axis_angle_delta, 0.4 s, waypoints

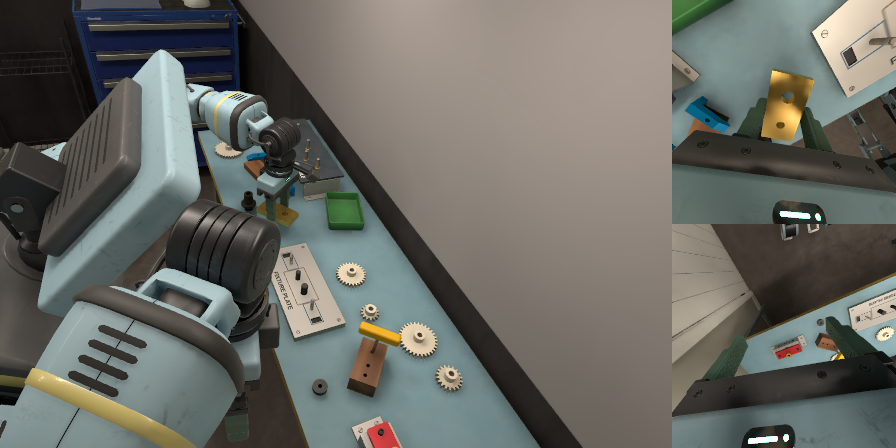R 378 -210 309, 0 0 -100, 0 100 0, 110. L 482 354 66, 0 0 -100, -63 -77 0, 47. Base. Camera 390 -459 777, 22 71 -67, 98 -19 11

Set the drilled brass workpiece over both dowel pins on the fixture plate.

right position: 0.0 -0.1 0.0
left position: 1.3 -7.4 2.5; rotation: 0.00 0.01 -1.00 13.7; gripper: 3.7
base: 0.0 0.0 0.0
